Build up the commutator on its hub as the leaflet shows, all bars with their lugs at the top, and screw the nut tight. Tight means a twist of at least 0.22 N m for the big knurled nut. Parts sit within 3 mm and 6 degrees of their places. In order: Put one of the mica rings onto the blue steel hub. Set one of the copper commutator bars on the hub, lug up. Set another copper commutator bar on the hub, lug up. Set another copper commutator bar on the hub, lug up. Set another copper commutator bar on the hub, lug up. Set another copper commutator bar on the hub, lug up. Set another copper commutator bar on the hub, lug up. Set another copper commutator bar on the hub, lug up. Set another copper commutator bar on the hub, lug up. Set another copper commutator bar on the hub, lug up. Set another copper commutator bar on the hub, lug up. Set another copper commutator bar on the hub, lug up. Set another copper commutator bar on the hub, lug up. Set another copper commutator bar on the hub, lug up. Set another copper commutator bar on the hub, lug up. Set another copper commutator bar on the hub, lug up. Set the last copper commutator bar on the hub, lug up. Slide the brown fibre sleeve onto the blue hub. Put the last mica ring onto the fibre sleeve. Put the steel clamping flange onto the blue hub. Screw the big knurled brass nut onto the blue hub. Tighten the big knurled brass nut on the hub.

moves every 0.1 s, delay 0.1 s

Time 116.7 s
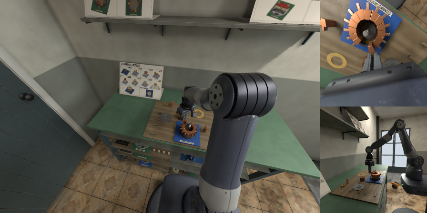C546 R538651362499600499416499446005e541539296

R501512499
R501509499
R500508499500500500510
R500504499500500500506
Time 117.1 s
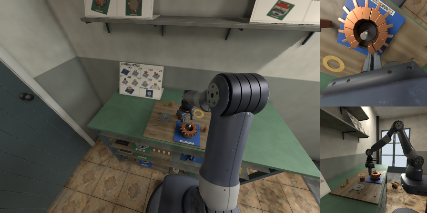C546 R538656362499600500416499446006e541540299

hold
hold
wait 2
R501487499
R500477501500501500511
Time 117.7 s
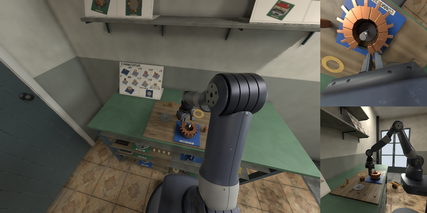C546 R538656362499600499416499446011e541540298

R499483510500509500500
R496495522500517500500
R494501532500525500500
R494501539500530500500
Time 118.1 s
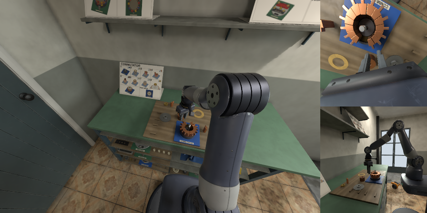C546 R536650369499600500407499462022e540542302

R494501541500531500500
R493502542500532500500
R493502541500532500500
R493501542501533500500
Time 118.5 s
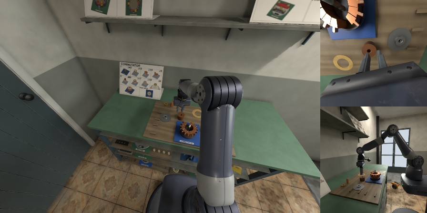C546 R533651387500600499400500509022e538553315

R492501542501533500500
R492501541501532500500
R494501538501530500500
R495501535501527500500
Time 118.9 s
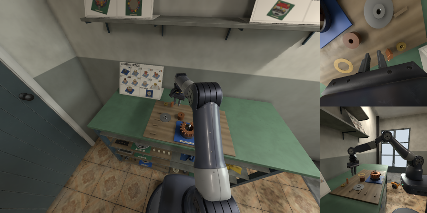C546 R530652405500600499416500555022e536567327

R495501529500522500500
R496500521500517500500
R498499514501512500500
R500499508501507500500
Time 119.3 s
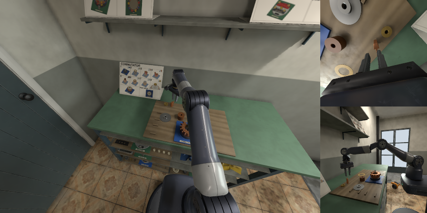C546 R527653417500600499437501578022e535581334

R500499503
hold
hold
hold
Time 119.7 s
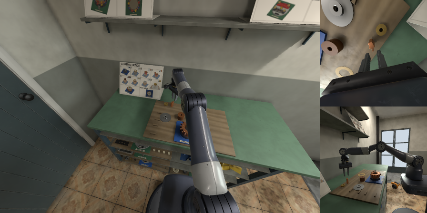C546 R527653419500600499441501581022e535583335

hold
R501506499
R501514498
R501517498
R501516499
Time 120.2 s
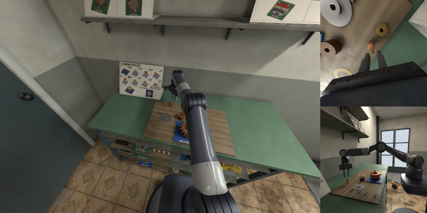C546 R527658418500600499441501580022e535584335

R501512499
R501507499
R501503499
hold
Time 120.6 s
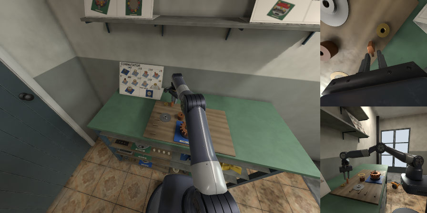C546 R527662419500600499441501580022e535586336

hold
R500498498500500500478
hold
hold
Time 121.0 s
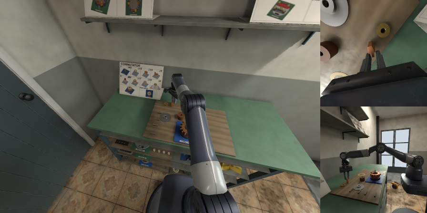C546 R527662418500600499441501580008e535585336

hold
hold
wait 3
R501493498501499500500
R502485495501497500500
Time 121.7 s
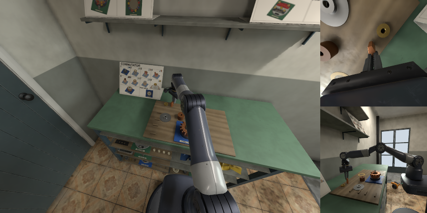C546 R527661418500600500440501580005e535584335

R505478484500491501500
R509476471500484501500
R512477461500478500500
R514480455500474500500
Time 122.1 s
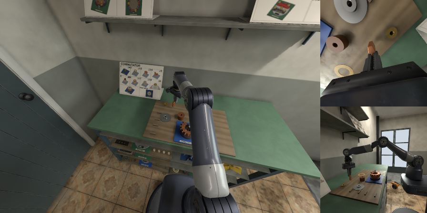C546 R531652407500600500424500565005e537567326

R515483453499473500500
R514484452499473500500
R514485452499473500500
R515486453499473500500
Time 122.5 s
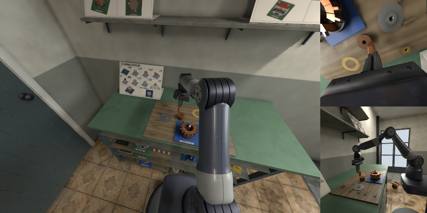C546 R537645387499600500404499529005e540549311

R514487455500474500500
R512488458500476500500
R510492465499481500500
R509496473499485500500
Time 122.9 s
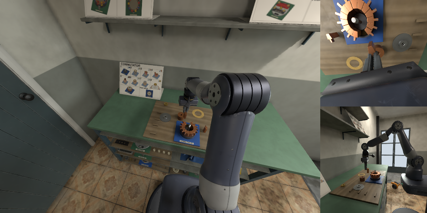C546 R542641370499600500400499494005e543539297

R506500482499490500500
R503502490500494499500
R502501496
hold
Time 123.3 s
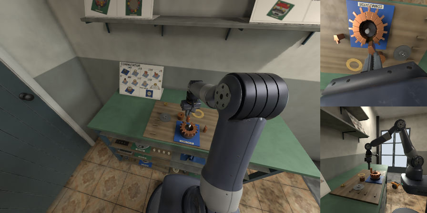C546 R544641365500600500402500483005e543537293

hold
R500500499
hold
hold
hold
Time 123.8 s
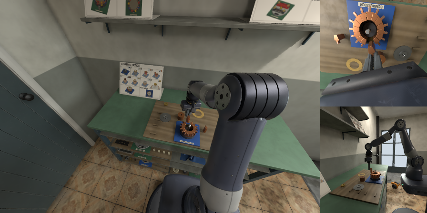C546 R544642365500600500401500483005e543537293

R501502499
R500506499500500501500
R500513498
R500518498
R500518497
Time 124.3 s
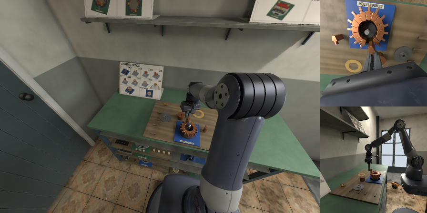C546 R544646364499600500401499483005e543538296

R499516497
R499513498
R500512499
R501509499
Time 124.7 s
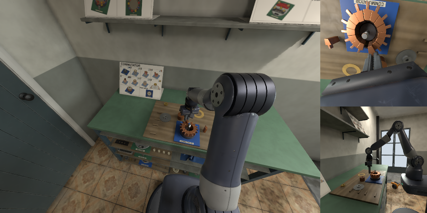C546 R543653364499600500401499483005e543540299

R501508499500500500510
R500504499500500500506
R500501499
hold
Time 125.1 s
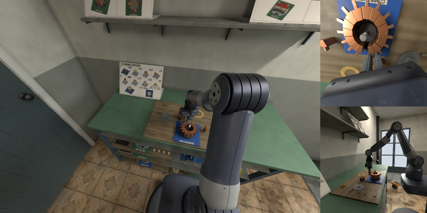C546 R543656364499600500401499483011e543541300

hold
hold
R501487499
R502476499500501500511
R510478497500503500500
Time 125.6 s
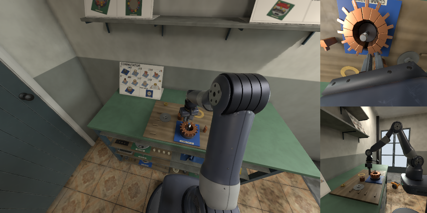C546 R543653364499600500401499483011e543539297

R521487495500505500500
R534495493500508500500
R545499491500511500500
R549502490500512500500
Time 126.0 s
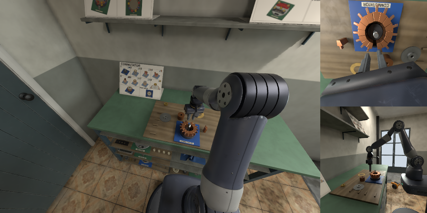C546 R554648362499600500400499493022e549538294

R548504490500512500500
R541506491500510499500
R532507493500508499500
R521507495500505499500
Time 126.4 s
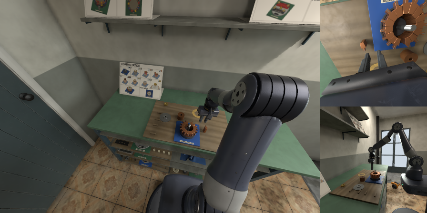C546 R573650358499600500400499509022e556539295

R511506497500503500500
R504504498
hold
hold
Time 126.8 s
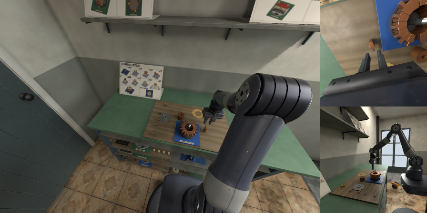C546 R578653357499600500401499513022e558540295

R500499500
hold
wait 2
R500506499500501499500
R500513499
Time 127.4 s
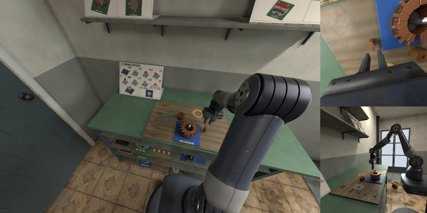C546 R578653357499600500401499513022e558540296

R499516499
R500516499
R500512500
R500507500
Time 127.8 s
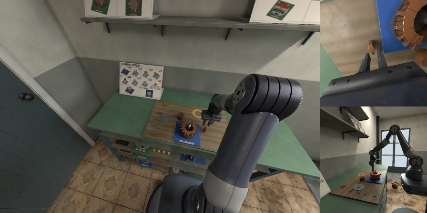C546 R578660357500600499401500514022e559542300

R500504499
hold
hold
R500499499500500500478
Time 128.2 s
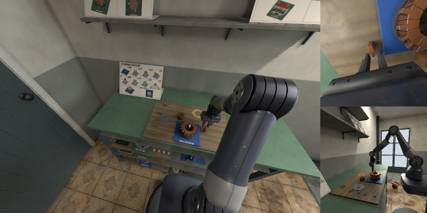C546 R578662357500600500401500514022e559543300

hold
hold
hold
hold
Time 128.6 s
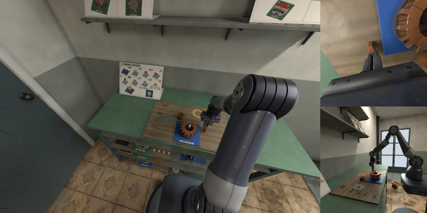C546 R578661357500600499401500514006e559543300

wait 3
R500492500
R499484500
R496472500500501500500
R490462502
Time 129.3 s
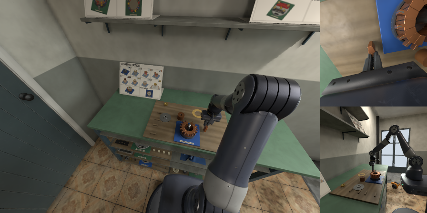C546 R577657357500600499401500514005e557540297

R479461505500502500500
R468468508500502500500
R461478511500503500500
R458488512500503501500
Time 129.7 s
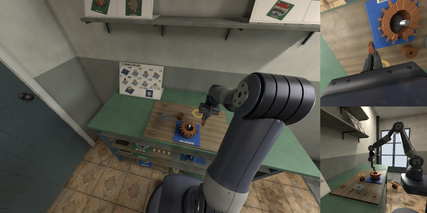C546 R567642361501600500401501517005e550536291

R461495511500503501500
R469499509
R480502505500501500500
R490504502500501500500
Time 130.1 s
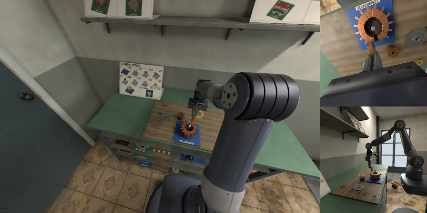C546 R551640365500600499402500521005e546537293

R496503501
hold
hold
hold
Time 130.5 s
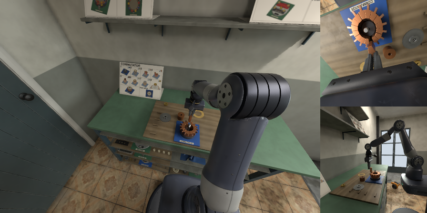C546 R549642366500600500402500522005e545537294

hold
R501502498
R501506498500500501500
R500512497
R500518496
R499519495
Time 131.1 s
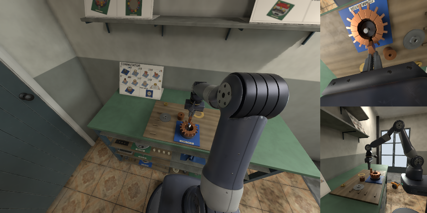C546 R549646365499600499402500521005e545539296

R499516495
R500513496
R501512498
R501510499
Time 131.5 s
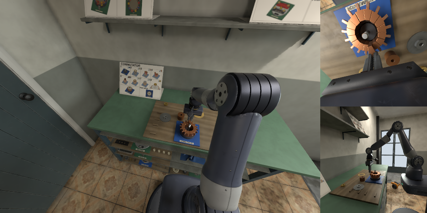C546 R549653364499600500402500522005e546540299

R500507499500500500510
R500504499501500500506
hold
hold
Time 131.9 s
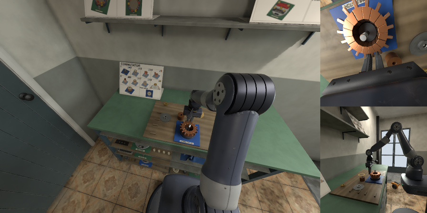C546 R549656363499600500402499522011e546541300

R501499499
hold
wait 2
R500487499
R499476500500500500540
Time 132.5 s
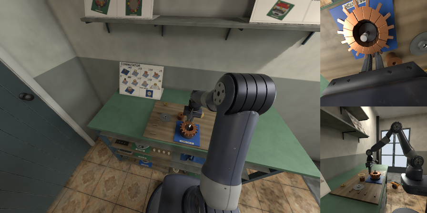C546 R549656363499600500402499522011e546540299

R496474507500500500540
R491480516499500500540
R485492529499500500540
R480505537500500500535
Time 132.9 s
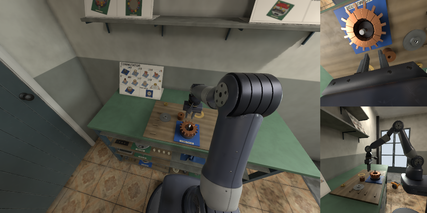C546 R546646369499600500402500522037e544541300

R481515535
R486519526
R492517514
R497512505
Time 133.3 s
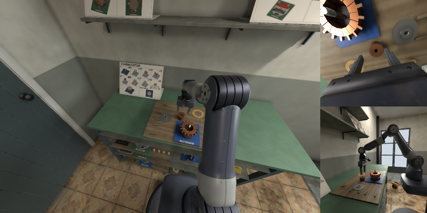C546 R539653382500600499402500522068e541549311

R500505501
hold
hold
hold
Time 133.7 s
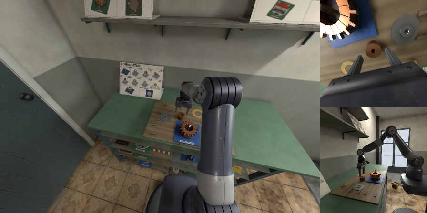C546 R538655383500600500402500522068e541550312

hold
R500507499
R501513499
R501514499
R501510499
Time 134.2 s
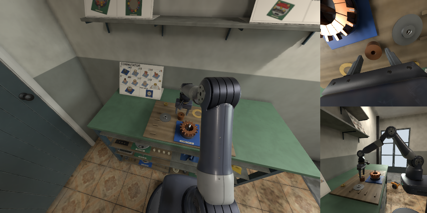C546 R538659383500600500402500522068e541551314

R500507499
R500503499
hold
hold
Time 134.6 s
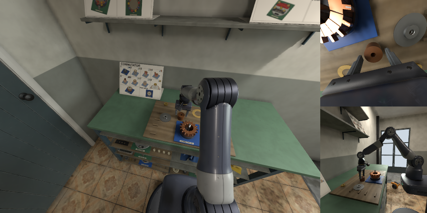C546 R538662383500600500402500522068e541552315

R501500499500499500460
R501500499500499500460
R501499499500500500460
R500499499500500500460
R500499499500500500490
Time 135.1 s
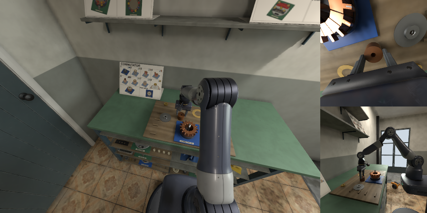C546 R538662383500600500402500521053e541552315

R500499499500500500490
R501499499500500500490
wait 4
R500499498
hold
hold
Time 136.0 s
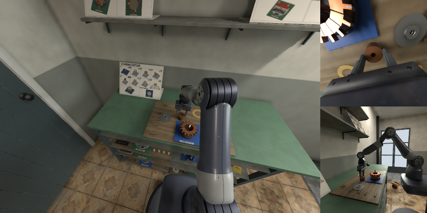C546 R538662383500600499402500521053e541552315

hold
R501492499
R501483499
R501471497
R501461493
